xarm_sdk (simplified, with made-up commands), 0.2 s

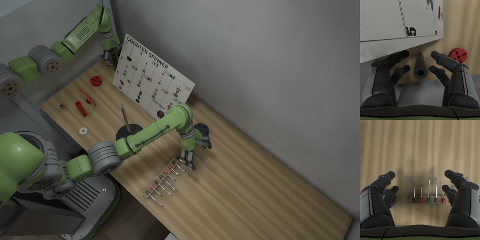R 469 -552 966, -4 -50 -87, -100 9 0, 103, tips 18 -60 147, 18 59 147, -18 59 147, -18 -59 147. L 687 86 920, -6 -17 -98, -96 29 0, 44, tips 18 30 147, 18 -30 146, -18 -30 147, -18 30 146. Base. Camera 135 -578 1938, 40 17 -90, 54 -84 8
right.set_servo_cartesian([468.9, -552.1, 966.3, 179.9, -29.9, -94.9])
right.set_gripper_position(694)
right.move_thumb(18.4, -59.5, 146.6)
right.move_index(18.4, 59.4, 146.9)
right.move_middle(-18.4, 59.4, 147.0)
right.move_ring(-18.4, -59.4, 147.0)
left.set_servo_cartesian([687.0, 85.7, 919.8, 179.8, -10.1, -107.0])
left.set_gripper_position(296)
left.move_thumb(18.4, 29.9, 146.8)
left.move_index(18.4, -30.0, 146.5)
left.move_middle(-18.4, -30.0, 146.5)
left.move_ring(-18.4, 30.0, 146.5)
base.move(0.0, 0.0, 0.0)

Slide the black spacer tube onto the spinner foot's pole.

right.set_servo_cartesian([468.8, -552.1, 966.3, 179.9, -29.9, -94.9])
right.set_gripper_position(698)
right.move_thumb(18.4, -59.8, 146.6)
right.move_index(18.4, 59.8, 146.9)
right.move_middle(-18.4, 59.8, 146.9)
right.move_ring(-18.4, -59.8, 146.9)
left.set_servo_cartesian([685.9, 81.8, 908.8, 179.9, -10.1, -107.0])
left.set_gripper_position(297)
left.move_thumb(18.4, 30.1, 146.8)
left.move_index(18.4, -30.1, 146.4)
left.move_middle(-18.4, -30.1, 146.4)
left.move_ring(-18.4, 30.1, 146.4)
base.move(-0.1, 0.1, 0.0)
